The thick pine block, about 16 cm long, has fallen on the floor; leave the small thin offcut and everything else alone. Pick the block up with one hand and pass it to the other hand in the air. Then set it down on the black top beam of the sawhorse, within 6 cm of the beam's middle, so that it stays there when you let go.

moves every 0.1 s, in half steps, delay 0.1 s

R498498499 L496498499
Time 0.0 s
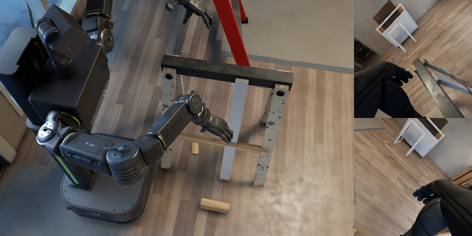C559 R521795408500600500598500479081t513490603i518589604m503590605r489590602l476588586e452735353 L506768515500600500402500521081t513510603i518411604m503410605r489410602l476412586e418725558

R498504499498496499500t500505501i500495501m500495500r500495500l500497502 L496494492499498497500
R499514497496488499500 L493490483498496495500
R499530497494478500500m500495500r500495500l500497502 L491482470496494492500
R499542497490468499500t500506501i500498501m500499500l500498501 L487476458493492489500
R501554498488460498500t500501500i500499500m500499500 L485470451492490487500
R498562499486454497500 L483466444488488485500
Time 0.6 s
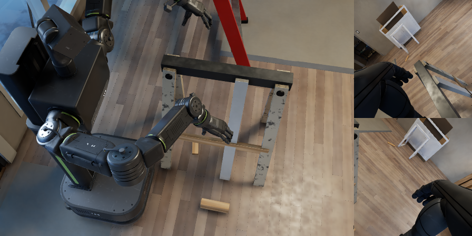C559 R521798408500600497599499488077t513495604i518584605m503584605r490584602l476584588e453737352 L505766512503600498402503518081t513510603i518411604m503410605r489410602l476412586e417723557

R498566499487452495500 L481462443488488485500
R497568501487450495500 L480460442486490485500
R497570501487450495500t500499500i500501500 L477460444486490487500
R497572501487450495500 L475460443486490487500
R495574502489450494500 L475458445486492487500e482470479
